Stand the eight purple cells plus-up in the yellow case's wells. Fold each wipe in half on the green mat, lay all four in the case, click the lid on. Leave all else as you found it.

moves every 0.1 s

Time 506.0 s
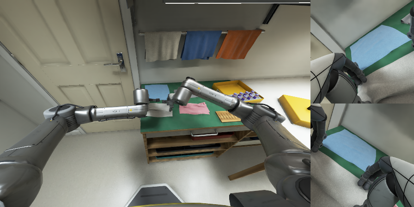C546 R526638373493600505498495600043t513519634i525578635m507578635r489579631e610590310 L485638375503600506509505401044t514480634i525422635m507417635r489421631e403591312 E496545

R500500496501500500500t499491500i500506500m500505500r500505500 L499501495i500496500m500499500r500496500
R500500496 L499501495t498510500i500495500m500499500r500495500
R500500495t499493500i500505500m500505500r500505500 L499501495501500500500
R500500495t499494500m500504500r500504500 L499501496t499509500i500496500m500497500r500496500
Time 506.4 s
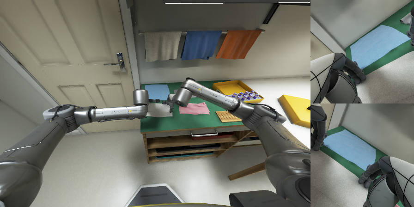C546 R526638372493600505498495600054t513514633i525584635m507583635r489584631e611590310 L485638374503600506509506401052t513485634i525417635m507416635r489416631e403591311 E496545

R500500496t499493500i500504500m500505500r500505500 L499501495t498509500i500496500r500497500
R500500496i500503500
Ri500503500m500503500
Ri500503500 Li500496500
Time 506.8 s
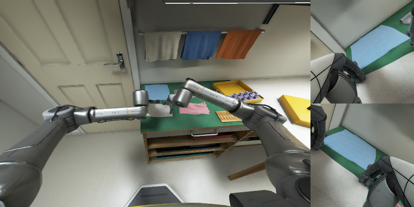C546 R526638371493600505498495600061t512510633i525588635m507588635r488588631e611590309 L485638373503600506509506401056t512487634i524416635m507414635r489413631e402591311 E496545

Rt500498501i500501500
Rt500499501 Lt499506500
Rt500501500i500499500m500499500r500499500 Li501495501
R500501499501500500500 L500501498t499507500i501493501m500498500r500498500
R500501497t500501500i500500501m499500500r500501500 L499501497501500500500
R500500496i500502500m500502500r500503500 L499501496t499509500i501492500m500497500r500497500
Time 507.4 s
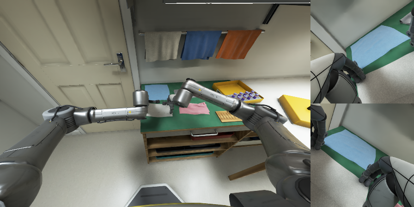C546 R526638370493600506498494600059t512513634i525588636m506588635r488588631e611591309 L485638373503600507509507401060t512488634i525412636m507412635r489411631e402591311 E496545

R499500496501500499500i500503500m500503500 L499501495i500492500
R499500496t499497500i500504500m500504500r500504500 L500501495t499508499i500496499m500497500r500497500
R499500495502500500500t499495500 L499501495501500500500i499501499
R499500495t499494500i500502500 L499501495t499508500m500497501r500497500
